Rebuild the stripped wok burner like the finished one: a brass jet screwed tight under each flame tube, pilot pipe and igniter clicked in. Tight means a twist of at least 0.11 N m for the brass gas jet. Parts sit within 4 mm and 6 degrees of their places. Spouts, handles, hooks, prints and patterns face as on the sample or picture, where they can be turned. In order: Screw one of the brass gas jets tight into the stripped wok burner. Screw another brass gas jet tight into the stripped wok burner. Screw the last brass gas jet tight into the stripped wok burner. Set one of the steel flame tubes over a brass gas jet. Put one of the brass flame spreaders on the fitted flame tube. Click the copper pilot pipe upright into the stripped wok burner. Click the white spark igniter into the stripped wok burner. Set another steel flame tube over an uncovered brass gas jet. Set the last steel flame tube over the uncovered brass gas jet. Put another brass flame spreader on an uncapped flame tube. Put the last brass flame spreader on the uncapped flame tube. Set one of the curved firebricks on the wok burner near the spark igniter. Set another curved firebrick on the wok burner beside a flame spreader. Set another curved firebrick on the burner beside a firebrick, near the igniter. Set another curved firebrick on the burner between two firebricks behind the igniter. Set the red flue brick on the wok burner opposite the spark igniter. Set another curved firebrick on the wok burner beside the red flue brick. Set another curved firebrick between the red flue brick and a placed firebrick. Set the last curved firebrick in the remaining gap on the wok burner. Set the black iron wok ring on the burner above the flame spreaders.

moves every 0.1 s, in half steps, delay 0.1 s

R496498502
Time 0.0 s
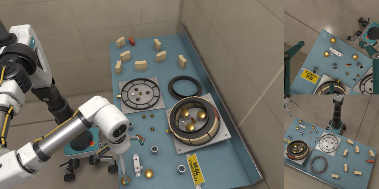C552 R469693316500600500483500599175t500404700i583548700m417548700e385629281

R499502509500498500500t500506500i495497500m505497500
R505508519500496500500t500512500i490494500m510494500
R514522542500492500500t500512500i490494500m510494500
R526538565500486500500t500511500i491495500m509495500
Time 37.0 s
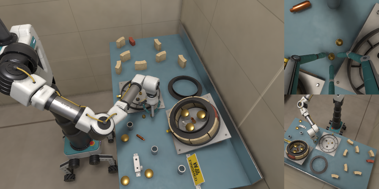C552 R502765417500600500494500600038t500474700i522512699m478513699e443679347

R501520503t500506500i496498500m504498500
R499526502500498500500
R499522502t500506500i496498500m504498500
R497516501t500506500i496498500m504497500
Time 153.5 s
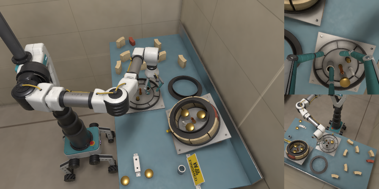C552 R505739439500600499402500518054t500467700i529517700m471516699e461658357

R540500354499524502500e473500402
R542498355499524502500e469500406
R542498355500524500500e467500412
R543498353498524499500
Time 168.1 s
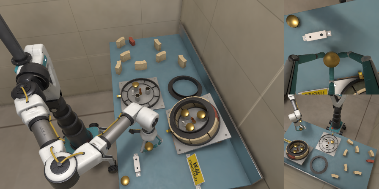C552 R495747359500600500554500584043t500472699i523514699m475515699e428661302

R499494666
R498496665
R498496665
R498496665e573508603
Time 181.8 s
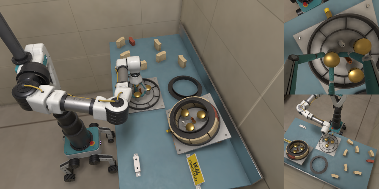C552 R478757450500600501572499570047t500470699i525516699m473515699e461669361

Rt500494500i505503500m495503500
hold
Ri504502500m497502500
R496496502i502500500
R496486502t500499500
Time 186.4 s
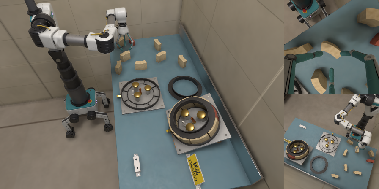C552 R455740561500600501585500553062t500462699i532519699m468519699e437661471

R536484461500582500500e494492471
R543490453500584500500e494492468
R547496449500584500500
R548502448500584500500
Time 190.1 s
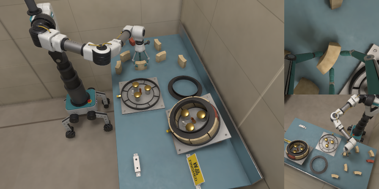C552 R485759531500600500510500400057t500465699i530517699m470518699e432671457

Rt500504500i496498500
Rt500504500i496498500m504498500
Rt500504500i496497500m504498500
Rt500504500i496497500m504498500
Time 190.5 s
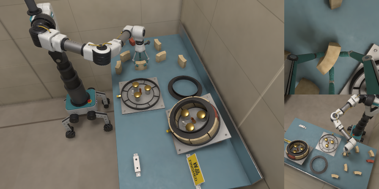C552 R485759531500600500509500400045t500470699i525515699m475514699e432671457

Rt500504500i496498500m504498500
Rt500500501i499499500m501499500
Rt500508498i488493496m511493496
R497490501t500518495i477487492m522487492
R497476501t500524492i471483488m529483488
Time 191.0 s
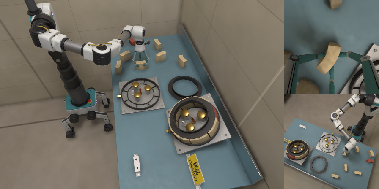C552 R485759531500600500509500400039t500472699i521513699m478513699e432671457

R497448501i474483489m527483489
R499414502m525483490
R496386495i476482490m524482490e499446486
R493370484500502500500e496436479
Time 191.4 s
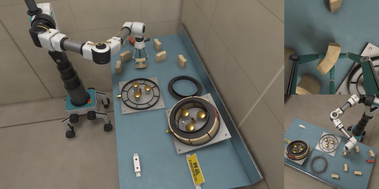C552 R485750531500600500509500400035t500474698i519513698m481513698e432668456

R486386454500510500500
R478428409500520500500i477481490m523482490
R471470372500530500500
R468492354500534500500
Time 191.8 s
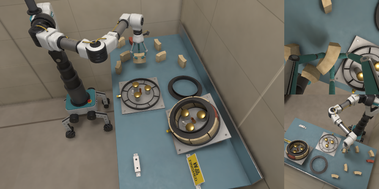C552 R482733521500600500502500400036t500473698i519513698m481513698e430659448

R466496348499536502500e426498384
R465498350499534502500t500522493i477481490m523481490e422496394
R464496352499534502500e416498399
R466496353500534500500e410498405
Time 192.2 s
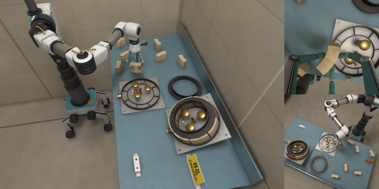C552 R476733491500600501478501402036t500473698i519512698m481512698e413658423

R466496353500536500500
R467496351500536500500i478481490m522481491
R467496351499536502500
R464496352499534502500
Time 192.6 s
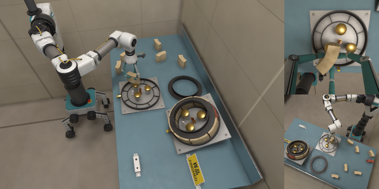C552 R471733465500600501458501409036t500472699i519511698m481512698e397658409

R466502357497532501500
R468510368498530499500
R475532398498524499500i478481490m521481491
R484560441
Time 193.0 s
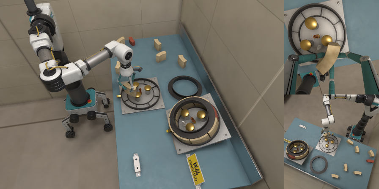C552 R465735441500600501442501418036t500472699i519511698m481511698e382659401

R493574477499506502500
R498566496
R498542503
Ri479481491m520481491
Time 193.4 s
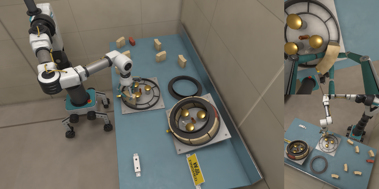C552 R465747438499600500440500420036t500472699i519511698m481511698e382661400

R498502503
hold
hold
R496506500499500497500
R495518497500500496500i481481491m520481491
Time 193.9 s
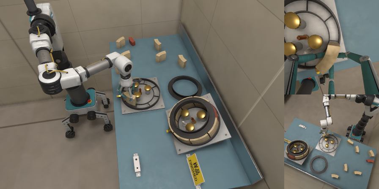C552 R465748438500600500440500420036t500471699i519510698m480511698e382662400

R495530497
R497536501
R499532502e508500502
R498526503
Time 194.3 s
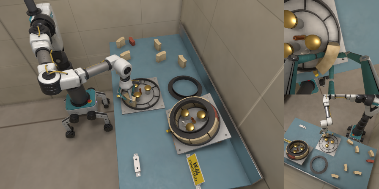C552 R465753438501600501440501420036t500471699i520510698m480510698e381662400

R497512501m519481491
hold
hold
hold
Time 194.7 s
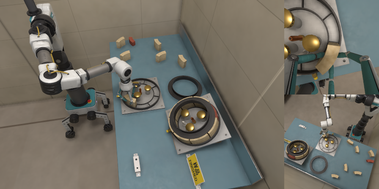C552 R465756438502600501440501420036t500471699i520510698m480510698e382662400

Rt500519495i486486494m514486494
Rt500506499i495495499m505495499
Rt500499500i500501500m499500500
Rt500499500i501501500m499501500
R498498503t500499500i502501500m498501500
Rt500499500i502501500m498501500
Rt500495500i506503500m494503500
Rt500494500i508505500m492505500
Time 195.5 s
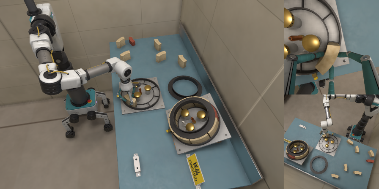C552 R465757438501600501440501420044t500467699i523512699m477512698e382662400

Rt500496501m494504501
R497490501t500500501i503503501m497503501
R497476501t500503501
R496452507500498500500t500503500
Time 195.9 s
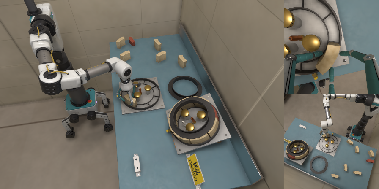C552 R465756438501600501440501420057t500464700i530517700m470517699e382662400

R492426521500490500500
R486426550500472500500t500495500i505503500m495503500
R476446586500446500500t500492500i507504500m493504500
R470472615499424502500
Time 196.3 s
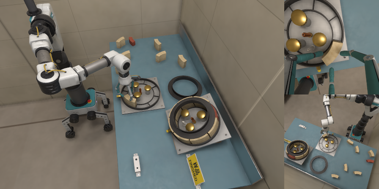C552 R463745445502600501452502412064t500461700i533519700m467519699e382660400

R466488629497414501500
R464496635497410501500
R463498637500410500500
R463498637500410500500e560502537
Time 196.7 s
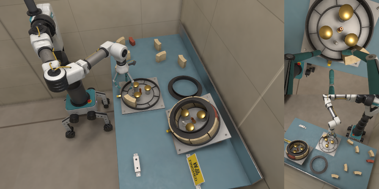C552 R458744464501600500497500400071t500458700i536521700m464521699e388661403

R463496637500412500500e564498541
R463496637500412500500
R463498637500412500500
R464498635500410500500
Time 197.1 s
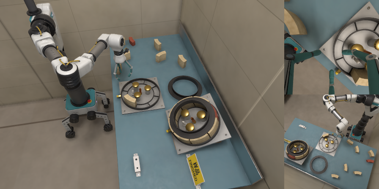C552 R451743491501600500554499416071t500458700i536521700m464521699e403661414

R463498637499410502500
R463496637499410502500e578500583
R463498637502412501500
R467508623502420501500
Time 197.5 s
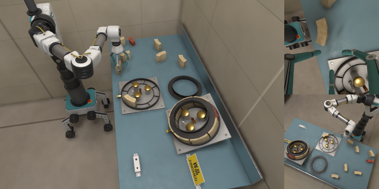C552 R446743515500600500590500456071t500458700i536521700m464521699e418662428

R472528600502434501500
R480542567500456500500
R490546536500476500500
R493536515
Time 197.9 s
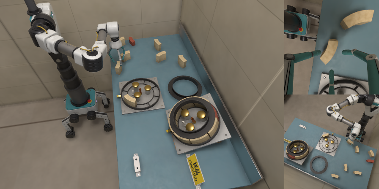C552 R442748528500600500599500485071t500458700i536521700m464521699e424665438

R497520505
hold
hold
hold
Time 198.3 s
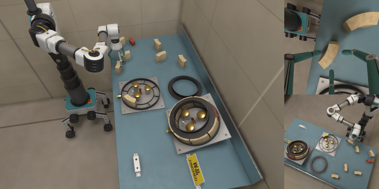C552 R442752529500600500599500487071t500458700i536521700m464521699e425668440

R498510499
R497524498t500503500i497499500m502499500
R497534498t500505500i495497500m504498500
R497534501t500505500e498510499
R498524503501500498500t500505500i495497500m504498500e498508499
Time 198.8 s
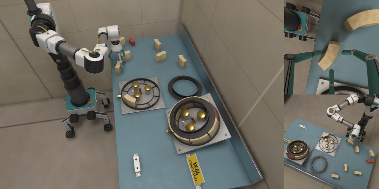C552 R442757528500600500599500487064t500461700i533519700m466520699e425670440

R498514503t500505500i495497500m504497500
R496504502501502498500t500505500i495497500m504497500
Rt500505500i495497500m504497500
Rt500506500i495497500m504498500
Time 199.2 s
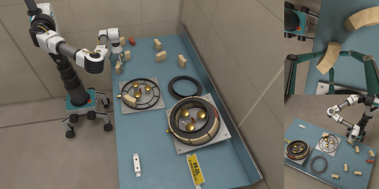C552 R442759529500600500599500487054t500467700i528516700m470517699e425671440

R499498502t500506500i495497500m504498500
Rt500506500i495497500m504498500
Rt500500499i499499500m504498500
Rm504498500
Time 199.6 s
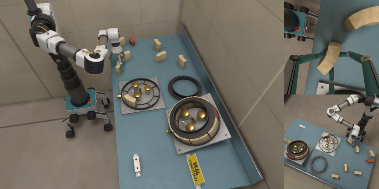C552 R442759529501600501599500486043t500473700i523514700m475515700e425671440

Rt500507498i492495497m506497498
Rt500518496i481489494m515491495
Rt500526493i471483489m525485491
R497488501500496500500t500526492i471481488m526483490
R497474501500492500500i474479488m526482489
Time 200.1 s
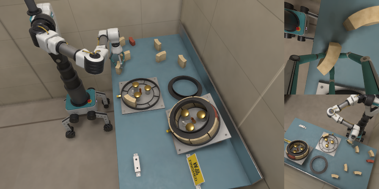C552 R442759529501600501599500486036t500475699i518514699m479514699e425671440

R506450494500482500500m525482490
R518426483498468499500i476478489m524482490
R531420472498450499500t500524492
R539432463500430500500
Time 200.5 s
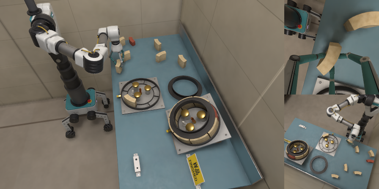C552 R444751527501600500600499500036t500474699i518514699m480513699e424665437

R546454455499418502500e483464471
R555472449499410502500i476478488m523482490
R561484443498408499500
R565492439498408499500i477477488
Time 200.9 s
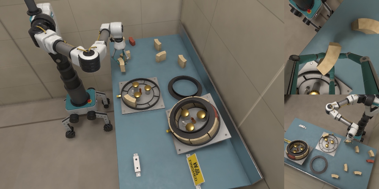C552 R451744520500600501592500540036t500474699i519513699m480513699e422661434

R567494436498408499500
R571496433498408499500i477477489m522482491
R573498430498406499500e483494478
R576502429500406500500m521481491e485494482
